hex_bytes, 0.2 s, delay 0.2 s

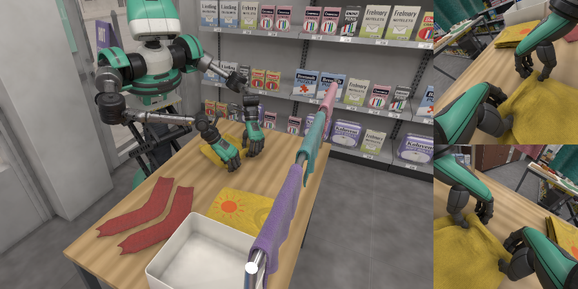R 39 647 848, 1 97 23, 88 10 -46, 21, tips 16 33 122, 21 67 124, 4 70 124, -13 67 121, -28 69 109. L 119 646 931, -24 97 2, -39 -11 92, 24, tips 16 -31 122, 21 -69 125, 4 -71 125, -13 -68 121, -28 -71 110. Base. Camera 666, -1 55 84, 100 2 0

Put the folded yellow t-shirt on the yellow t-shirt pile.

7FF7E6805800800800DD980180E8028007F28028007E68018007ED8007FF7ED8007FE81C804800800800DB17FF7F17F87FA80F7FC800823802800811800807823800800800800
